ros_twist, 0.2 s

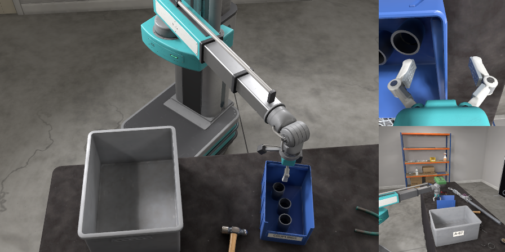R 329 772 85, 1 0 -100, -84 -54 0, 70. Camera 1157 1052 1237, -50 -43 -75, -65 76 0

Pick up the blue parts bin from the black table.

twist: {linear: {x: 0.000, y: -0.007, z: -0.001}, angular: {x: 0.00, y: 0.00, z: 0.00}}
gripper: {position: 0.030}
